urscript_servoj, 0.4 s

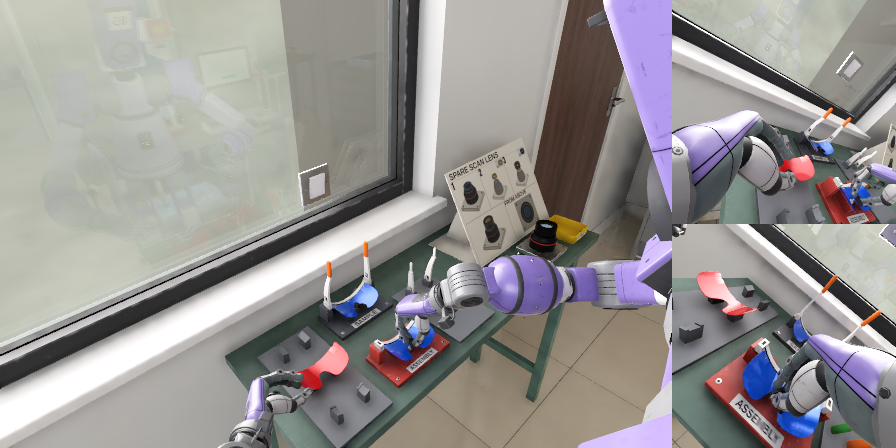R joints 37 46 -41 113 24 -70 46, 467 -197 50, 1 1 -100, 100 3 1, 6, tips 16 34 124, 23 54 125, 7 56 126, -10 41 59. L joints 42 28 -23 75 97 -53 5, 536 82 116, -17 -89 -42, -98 19 0, 16, tips 15 -31 124, 23 -62 125, 6 -62 125, -10 -40 66. Torso joints 510. Base. Camera 137 398 759, 57 -64 -51, -77 -64 -6
servoj([0.6539, 0.8001, -0.7109, 1.9696, 0.4153, -1.2173, 0.8079]) # right
rq_move(240) # right
set_thumb([0.016, 0.034, 0.124]) # right
set_index([0.023, 0.054, 0.125]) # right
set_middle([0.007, 0.056, 0.126]) # right
set_ring([-0.010, 0.041, 0.059]) # right
servoj([0.7323, 0.4916, -0.4100, 1.3170, 1.6900, -0.9222, 0.0798]) # left
rq_move(213) # left
set_thumb([0.015, -0.031, 0.124]) # left
set_index([0.023, -0.062, 0.125]) # left
set_middle([0.006, -0.062, 0.125]) # left
set_ring([-0.010, -0.040, 0.066]) # left
set_torso([0.510])
set_base([0.000, 0.000, 0.0000])

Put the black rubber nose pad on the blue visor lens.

servoj([0.6528, 0.7759, -0.7293, 1.9558, 0.3626, -1.2424, 0.8216]) # right
rq_move(255) # right
set_thumb([0.015, 0.041, 0.123]) # right
set_index([0.023, 0.052, 0.124]) # right
set_middle([0.006, 0.052, 0.124]) # right
set_ring([-0.010, 0.041, 0.060]) # right
servoj([0.7325, 0.4924, -0.4108, 1.3181, 1.6882, -0.9218, 0.0815]) # left
rq_move(212) # left
